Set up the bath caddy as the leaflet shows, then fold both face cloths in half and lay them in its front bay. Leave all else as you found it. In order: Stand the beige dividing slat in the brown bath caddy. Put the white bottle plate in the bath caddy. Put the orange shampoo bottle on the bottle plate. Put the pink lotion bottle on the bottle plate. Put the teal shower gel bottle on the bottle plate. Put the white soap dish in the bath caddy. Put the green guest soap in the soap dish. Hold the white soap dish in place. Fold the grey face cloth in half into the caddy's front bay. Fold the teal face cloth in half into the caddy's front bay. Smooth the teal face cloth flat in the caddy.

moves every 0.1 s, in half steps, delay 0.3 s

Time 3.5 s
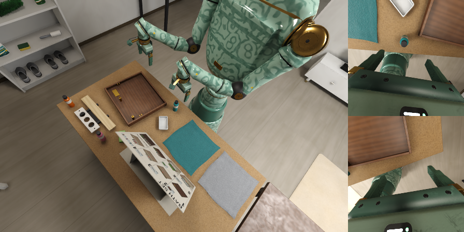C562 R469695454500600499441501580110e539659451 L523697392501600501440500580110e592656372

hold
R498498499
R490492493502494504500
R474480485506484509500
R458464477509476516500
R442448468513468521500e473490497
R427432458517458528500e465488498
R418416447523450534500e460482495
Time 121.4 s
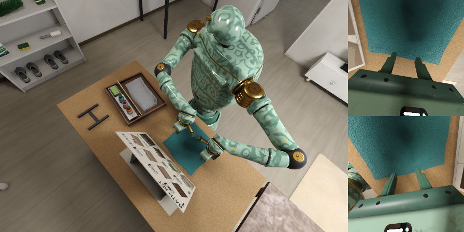C562 R530722343500600501423501437050e497670407 L562723307499600499578501563050e631652290

hold
hold
R500500500
L499498502
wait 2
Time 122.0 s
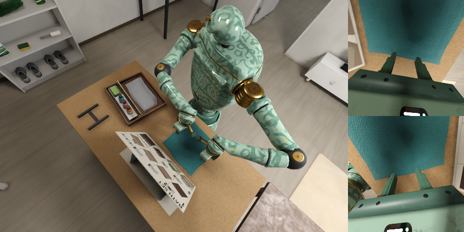C562 R530722343500600501423500437050e497670408 L562724307500600500578500563050e631652290

hold
R501514503 L502512501500498500500
R499528504498498499500 L502528501
R499538504 L502536501500498500500
R501540503 L502538501499498502500
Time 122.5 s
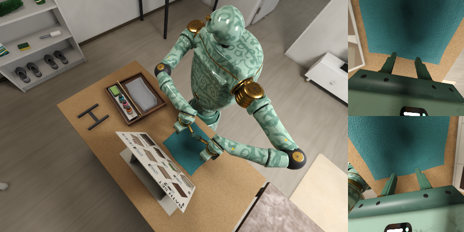C562 R530722343500600501423500437050e497670408 L562723307500600500578500563050e631652290

R502534504497500501500 L503532499499498502500
R502526501 L503524499
R500520500 L500518500
R500516500 L499516502
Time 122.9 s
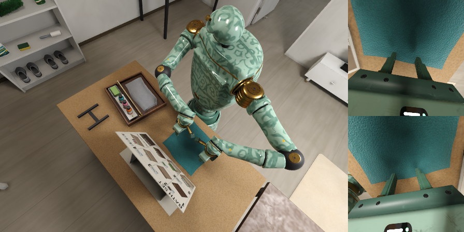C562 R530730343501600500423501436050e498675409 L562731307499600500576501565050e629653289

R501510503 L500510500
R501506503500500500490 L500508500500500500490
R503506502501500498490 L501508503500500500490
R502506501502500501490 L501508503500500500490
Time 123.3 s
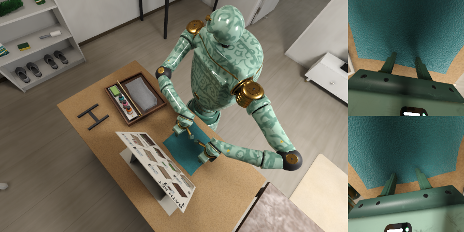C562 R530734343500600499423499436050e499678410 L562735307499600499576501565050e628654289

R503506502502500501490 L502508504500500500490
R503506502500500500490 L502508504499500502490
R505506503501500498490 L502508504502498501490
R505506503501500498490 L502508504502498501490
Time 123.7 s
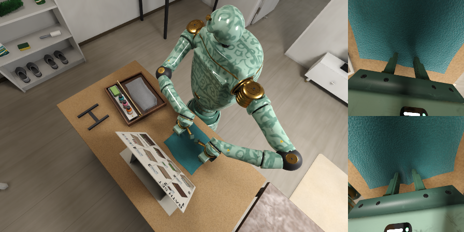C562 R530734344500600499423500436032e499678410 L563735307500600500576500565037e628654289

R506506502500500500490 L502508504500500500490
R503506502500500500493 L504508505500500500490
R503506502500500500494 L502508504500500500492
L501508503500500500495
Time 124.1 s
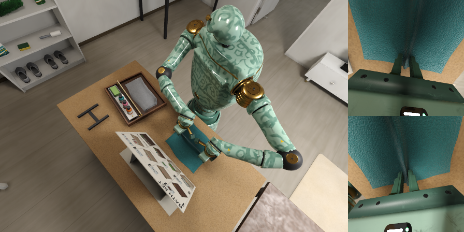C562 R531734344500600499423500436014e499678410 L563735308499600500576501565020e628654289

hold
hold
R502492501501500498490 L502494501
R502478501 L502480501
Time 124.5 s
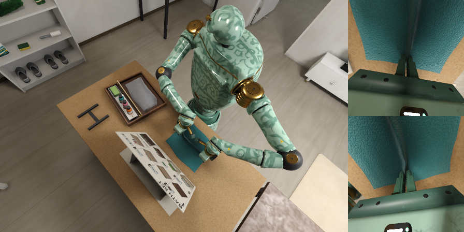C562 R531734344500600499423499436006e499678410 L563735308499600499576501565006e628654289

R502462501 L501462503502500501490
R502448501 L501448503
R502436501 L502438501
R500428500 L500430500
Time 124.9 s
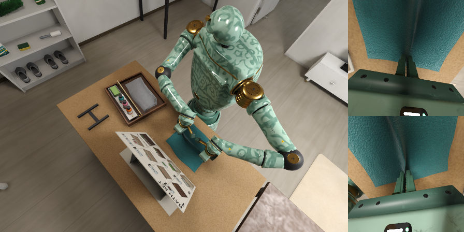C562 R531731344500600499423500436004e498677410 L563732308499600499576501565005e629653289

R500424500 L500426500
R500424500e496454492 L502426501
R500426500 L502426501
R499426502 L499424502
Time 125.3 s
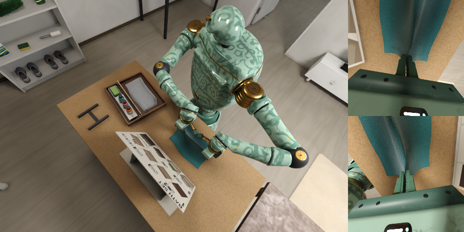C562 R532717344500600499423500436004e496668408 L563718308499600500576501565005e633651291

R493428507 L493428507
R480434515 L482434517
R458456534499500502500 L456456533497502501500
R437478551497502505500 L433478549496502502500e407478466
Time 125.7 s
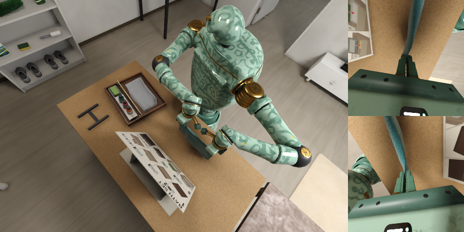C562 R531698345500600499423500436004e494654407 L563700309498600500576502565005e634649291

R427494559497502505500e439502562 L425492558497500505500e395472473
R427498562498502503500e444510566 L424496560497500505500
R427500562499502504500e448510571 L424498560497502505500
R425500561498502506500 L424498560498502506500
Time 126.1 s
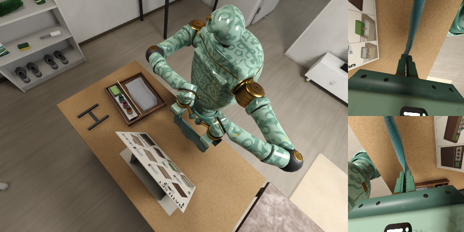C562 R521692353498600497423496437004e486649414 L552694317498600497576503564005e622646287

R427502562497500505500 L424498560497502508500
R427500562497500505500 L422498558
R425500561499502504500 L422500558497502505500
R425502561499502504500e473516576 L425500558496502507500
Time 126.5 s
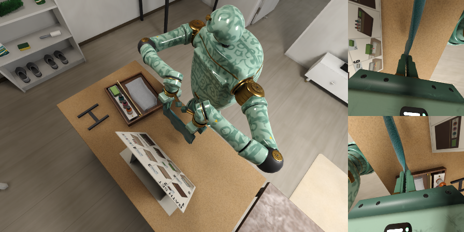C562 R503692368494600494422492438004e472652434 L534693331494600495577508563005e591639285

R425500561497502505500 L424498560497502508500
R428500560497502505500 L424496560497502508500
R427498562498502506500 L422498558496502507500
R427500562498502506500 L422498558496502507500
